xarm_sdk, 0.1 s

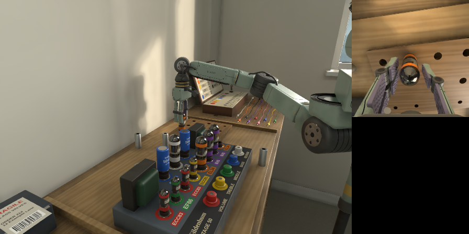R 788 -161 91, 0 0 -100, -13 -99 0, 45. Base. Camera 339 727 432, 45 -83 -32, -88 -47 -1
arm.set_servo_cartesian([787.5, -160.7, 90.9, -179.8, 0.0, -7.4])
arm.set_gripper_position(322)
base.move(0.0, 0.0, 0.0)

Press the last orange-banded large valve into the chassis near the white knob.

arm.set_servo_cartesian([787.4, -160.7, 91.2, -179.8, 0.0, -7.4])
arm.set_gripper_position(54)
base.move(-0.1, 0.1, 0.0)
